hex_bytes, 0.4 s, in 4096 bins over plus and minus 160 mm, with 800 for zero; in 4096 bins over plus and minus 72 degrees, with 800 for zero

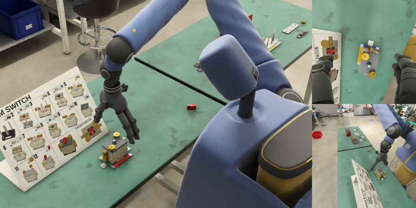R -156 1115 1277, 0 100 0, 82 0 -58, 152, tips 0 -92 176, 15 90 178, -15 90 178. Base. Camera 1236, 0 62 79, 100 0 0

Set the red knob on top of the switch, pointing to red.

87C8217CD7FF7FF80E1788008B4807800767805800761802800800800
